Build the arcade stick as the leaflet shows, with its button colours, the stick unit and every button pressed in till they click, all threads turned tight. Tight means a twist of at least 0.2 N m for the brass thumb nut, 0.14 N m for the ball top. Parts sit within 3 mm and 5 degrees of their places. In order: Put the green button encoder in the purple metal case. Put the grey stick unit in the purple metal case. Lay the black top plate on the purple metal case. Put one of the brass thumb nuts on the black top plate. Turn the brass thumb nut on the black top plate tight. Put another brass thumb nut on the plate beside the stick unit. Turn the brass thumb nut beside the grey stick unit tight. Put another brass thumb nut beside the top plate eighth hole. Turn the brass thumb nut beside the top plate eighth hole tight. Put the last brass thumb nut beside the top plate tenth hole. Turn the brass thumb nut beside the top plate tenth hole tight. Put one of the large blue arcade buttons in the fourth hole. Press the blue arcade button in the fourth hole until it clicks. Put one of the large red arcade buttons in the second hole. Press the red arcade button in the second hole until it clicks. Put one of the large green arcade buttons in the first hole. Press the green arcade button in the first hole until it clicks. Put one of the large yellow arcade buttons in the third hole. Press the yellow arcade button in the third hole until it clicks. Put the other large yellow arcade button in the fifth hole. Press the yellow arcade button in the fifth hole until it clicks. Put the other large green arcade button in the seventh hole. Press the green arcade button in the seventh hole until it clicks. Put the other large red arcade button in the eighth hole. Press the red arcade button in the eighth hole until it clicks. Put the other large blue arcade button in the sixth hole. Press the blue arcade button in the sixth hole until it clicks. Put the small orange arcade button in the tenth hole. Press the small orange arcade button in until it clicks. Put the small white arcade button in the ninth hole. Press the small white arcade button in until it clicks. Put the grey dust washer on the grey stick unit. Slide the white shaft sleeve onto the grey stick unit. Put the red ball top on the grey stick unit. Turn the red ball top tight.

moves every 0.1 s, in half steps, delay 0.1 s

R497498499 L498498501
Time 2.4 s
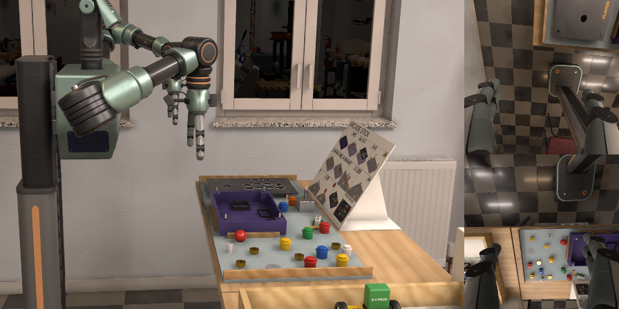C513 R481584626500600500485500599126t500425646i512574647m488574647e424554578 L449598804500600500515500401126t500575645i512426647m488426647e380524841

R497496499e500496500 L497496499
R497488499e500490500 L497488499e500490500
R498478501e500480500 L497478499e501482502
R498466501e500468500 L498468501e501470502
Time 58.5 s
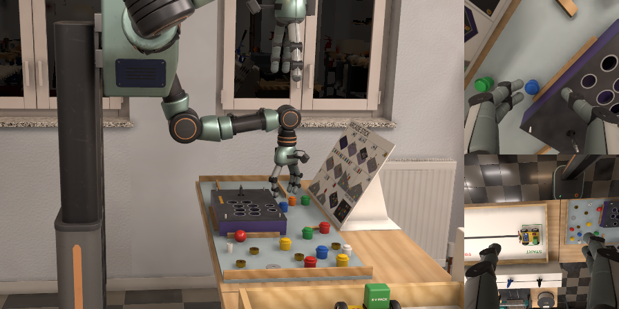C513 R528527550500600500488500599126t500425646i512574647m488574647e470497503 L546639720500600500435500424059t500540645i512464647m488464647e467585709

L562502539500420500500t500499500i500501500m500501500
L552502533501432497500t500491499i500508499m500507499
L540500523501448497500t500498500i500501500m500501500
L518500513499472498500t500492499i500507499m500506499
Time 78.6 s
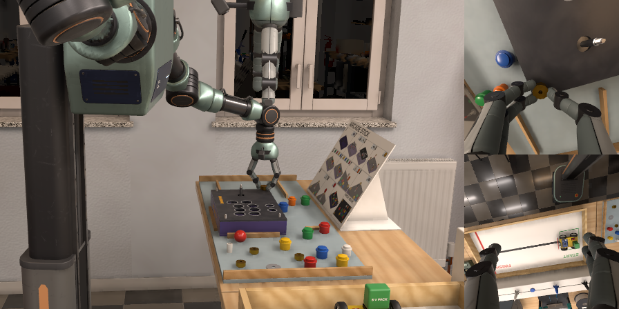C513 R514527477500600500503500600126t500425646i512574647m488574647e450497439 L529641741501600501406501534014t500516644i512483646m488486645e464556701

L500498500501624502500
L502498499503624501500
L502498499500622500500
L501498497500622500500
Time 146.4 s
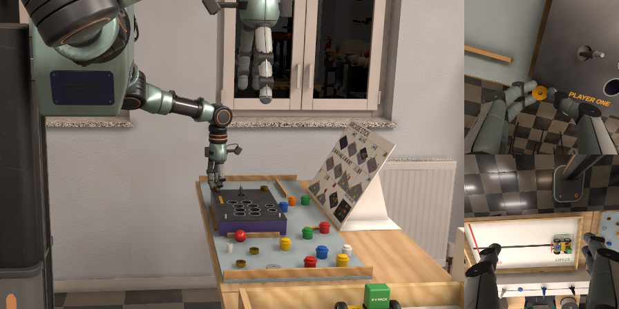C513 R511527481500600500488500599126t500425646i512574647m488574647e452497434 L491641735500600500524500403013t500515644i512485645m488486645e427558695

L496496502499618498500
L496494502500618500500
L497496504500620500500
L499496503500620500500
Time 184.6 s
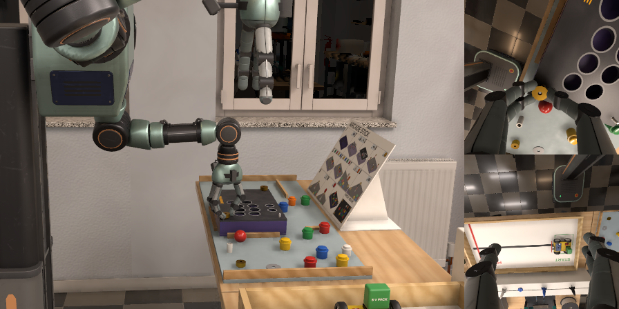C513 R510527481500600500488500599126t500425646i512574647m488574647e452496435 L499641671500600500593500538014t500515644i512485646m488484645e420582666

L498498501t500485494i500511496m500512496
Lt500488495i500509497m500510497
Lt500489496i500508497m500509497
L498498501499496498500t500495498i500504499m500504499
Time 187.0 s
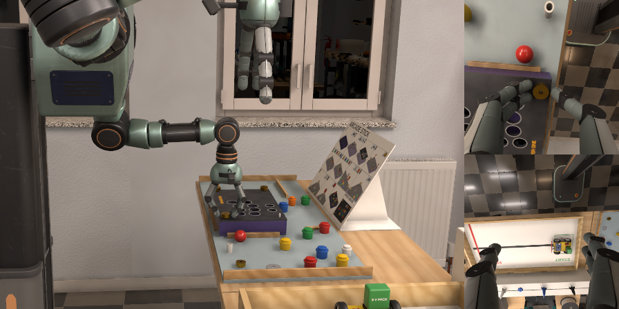C513 R510527481500600500488500599126t500425646i512574647m488574647e452497435 L499641670500600500403500474030t500524646i512477646m488477646e419581666

L499498498500378500500
L500498500500376500500
L500498500500378500500
L500500500500380500500
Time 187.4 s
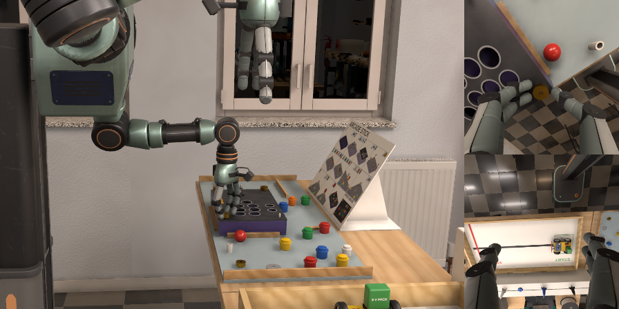C513 R510527481500600500488500599126t500425646i512574647m488574647e452497435 L499641670500600500457500409030t500524646i512477646m488477646e419582666

L500500500500380500500
L500498500500378500500
L498498501500378500500
L499498503499376498500
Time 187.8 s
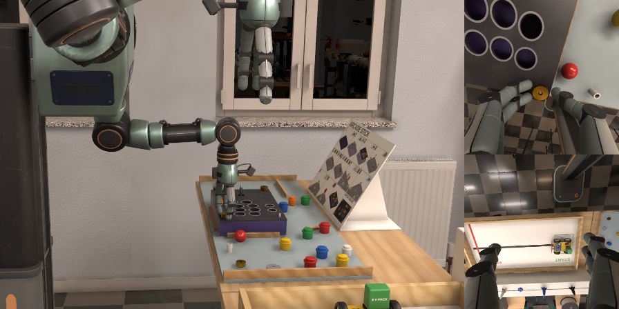C513 R510527481500600500488500599126t500425646i512574647m488574647e452497435 L499641670500600500540500408030t500524646i512477646m488477646e420582665

L499500503499378498500
L499498503500380500500
L499498503500402500500
L499498503500444500500
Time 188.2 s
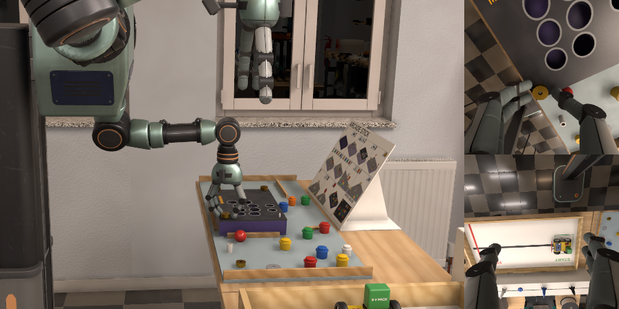C513 R510527481500600500488500599126t500425646i512574647m488574647e452497435 L499641670500600500595500469030t500524646i512477646m488477646e420582666

hold
hold
hold
L497498499500504500500t500492500i500506501m500506501
L497498499500508500500t500488500i500511501m500511501
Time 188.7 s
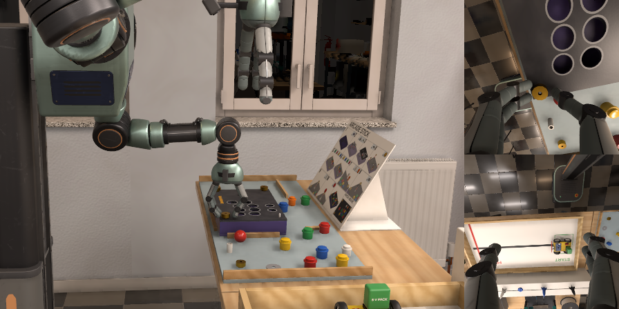C513 R510527481500600500488500599126t500425646i512574647m488574647e452497435 L499641670500600500599500484030t500524646i512477646m488477646e420582666

L497500499500510500500i500511500m500511500
L498500501500510500500t500496499i500503499m500503499
L498500501500510500500t500484491i500511494m500511494
L498500501500518500500t500472483i500521489m500520489
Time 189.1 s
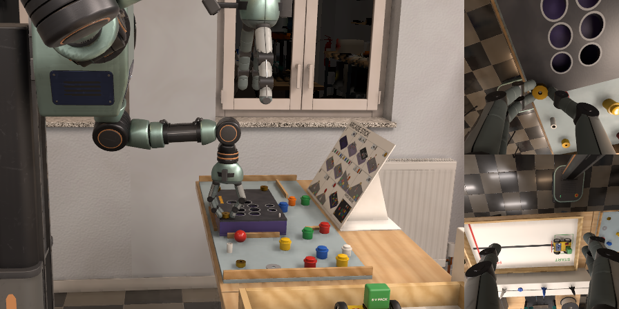C513 R510527481500600500488500599126t500425646i512574647m488574647e452496435 L499641670500600500598500478018t500517647i512483648m488483648e420582666

L497500499500554500500t500467479i500525487m500525487
L497498499500592500500t500469481i500524489
L496496500500614500500t500469481i500524489m500525488
L496496500499618498500t500469482m500525489
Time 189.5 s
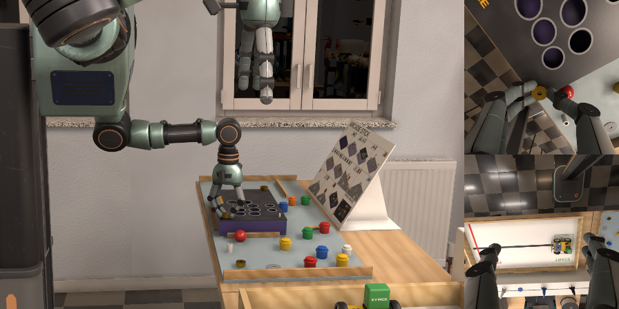C513 R511527481500600500488500599126t500425646i512574647m488574647e452497434 L500641670500600500584500445013t500514644i512485645m488484645e420582665

L496496500499618498500
L496496502500620500500
L496496502500622500500
L496496502500620500500
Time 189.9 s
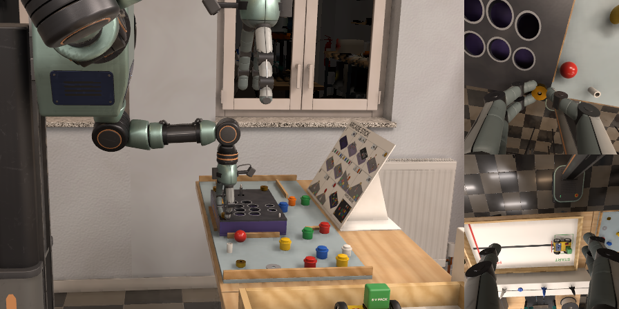C513 R510527481500600500488500599126t500425646i512574647m488574647e452497434 L499641670500600500516500401013t500515644i512485645m488485646e420582665

L496496502499620498500
L497496504499618498500
L497496504500622500500
L497496504500620500500
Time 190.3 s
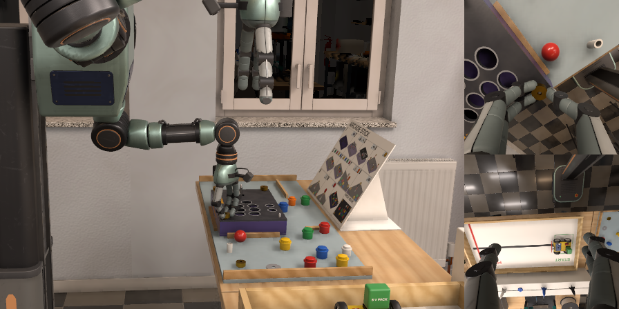C513 R510527481500600500488500599126t500425646i512574647m488574647e452497434 L498641670500600500437500422013t500515644i512485645m488485646e419582666

L499496503500622500500
L499496503500616500500
L499496503500596500500
L499496503500580500500
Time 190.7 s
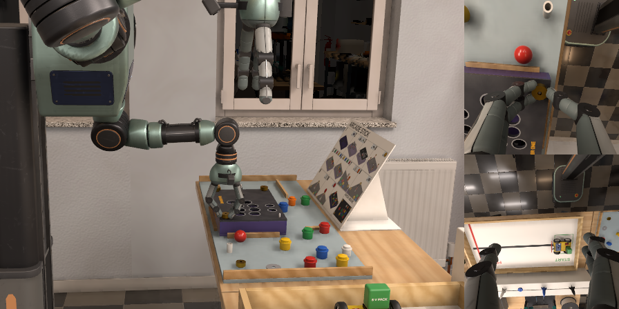C513 R510527481500600500488500599126t500425646i512574647m488574647e452496435 L498641670500600500400500494013t500515644i512485645m488485646e419582666

L501496502500570500500
L501496502500568500500
L500496500500568500500
L500496500500568500500
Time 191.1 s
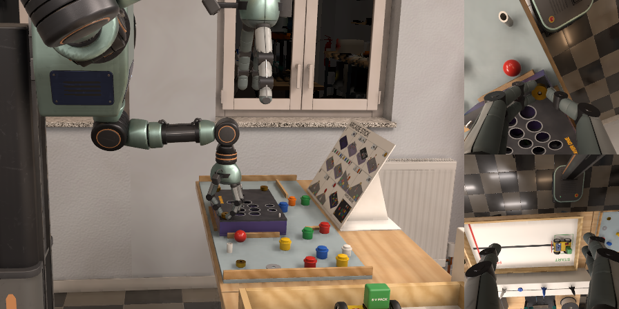C513 R510527481500600500488500599126t500425646i512574647m488574647e452496435 L498641671500600500411500546013t500515644i512485645m488485646e419581666

L500496500500568500500
L500496500500568500500
L500496500500568500500
L500496500500566500500
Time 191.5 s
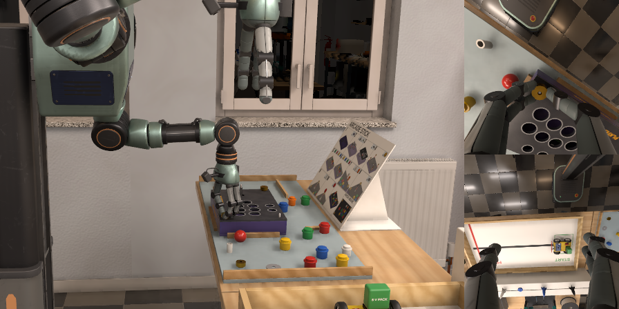C513 R510527481500600500488500599126t500425646i512574647m488574647e452496435 L498641671500600500443500582013t500515644i512485645m488485646e419581666

L500496500500568500500
L497496499500568500500
L497496499500568500500
L497496499500570500500
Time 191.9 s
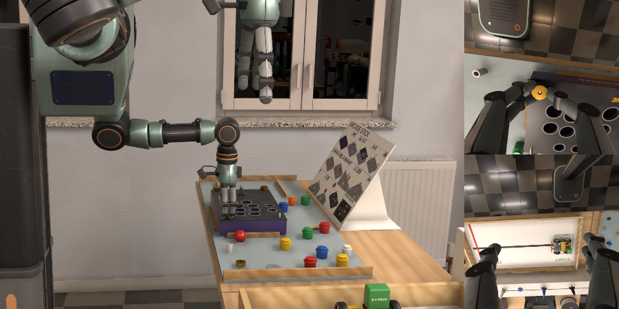C513 R511527481500600500488500599126t500425646i512574647m488574647e452497435 L499641671500600500486500599012t500514644i512484646m488486646e419581666

L497496499500570500500
L497496499500566500500
L496496500500552500500
L496496500500536500500i500526487m500522489
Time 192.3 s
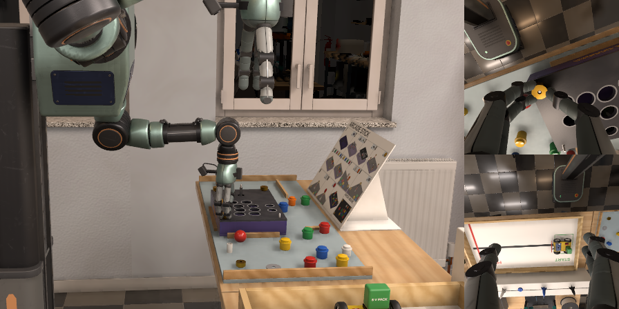C513 R511527481500600500488500599126t500425646i512574647m488574647e452497434 L499641671500600500532500595012t500514644i512484646m488487645e419581666

L497498499500492500500
hold
hold
hold
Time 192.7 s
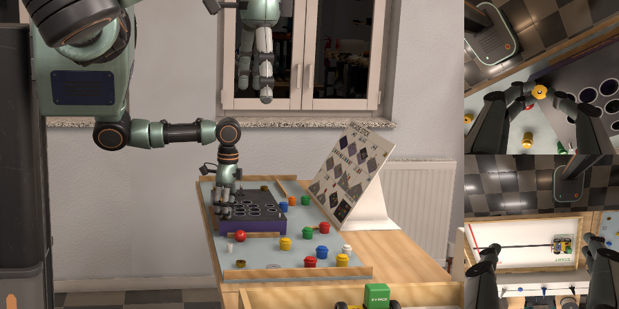C513 R511527481500600500488500599126t500425646i512574647m488574647e452497434 L499641671500600500536500593012t500514644i512484646m488487645e420581666

hold
L496498500500512500500
L497498499500522500500
L497498499500526500500
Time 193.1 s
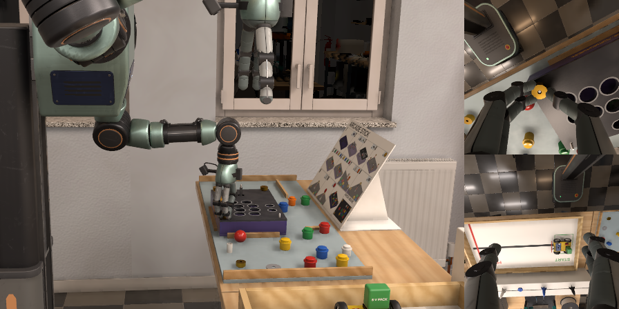C513 R511527481500600500488500599126t500425646i512574647m488574647e452497434 L499641671500600500541500591012t500514644i512483646m488487645e420581666

L496498500500524500500
L496498500500516500500
L496498500500508500500
hold
